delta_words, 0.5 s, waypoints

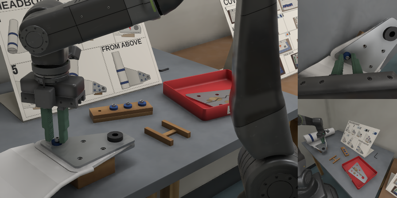R -178 455 859, 0 100 0, 97 0 -25, 19. Base. Camera 530, 0 40 92, 100 -1 0

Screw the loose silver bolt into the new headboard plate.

R right 0 ccw 68
